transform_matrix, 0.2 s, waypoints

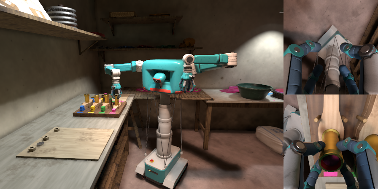R 437 -254 123, 1 1 -100, -27 -96 -1, 28, tips 0 -21 122, 21 0 122, 0 20 121, -20 0 121. L 342 332 239, -1 0 -100, 100 -4 -1, 45, tips 0 29 124, 30 0 123, 0 -29 123, -30 0 123. Base. Camera 1442 699 499, -80 -55 -25, -56 83 -1
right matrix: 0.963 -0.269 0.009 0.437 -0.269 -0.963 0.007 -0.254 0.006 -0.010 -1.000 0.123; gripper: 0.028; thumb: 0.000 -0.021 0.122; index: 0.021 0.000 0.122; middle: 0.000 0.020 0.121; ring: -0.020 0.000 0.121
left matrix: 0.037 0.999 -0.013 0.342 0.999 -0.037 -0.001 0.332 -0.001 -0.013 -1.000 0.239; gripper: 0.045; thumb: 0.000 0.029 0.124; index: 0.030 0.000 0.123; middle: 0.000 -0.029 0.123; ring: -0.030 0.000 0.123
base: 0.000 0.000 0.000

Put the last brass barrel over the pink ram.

right matrix: 0.963 -0.269 0.008 0.437 -0.269 -0.963 0.007 -0.254 0.006 -0.009 -1.000 0.122; gripper: 0.025; thumb: 0.000 -0.022 0.122; index: 0.022 0.000 0.122; middle: 0.000 0.021 0.121; ring: -0.021 0.000 0.121
left matrix: 0.038 0.999 -0.012 0.342 0.999 -0.038 0.000 0.332 -0.001 -0.012 -1.000 0.239
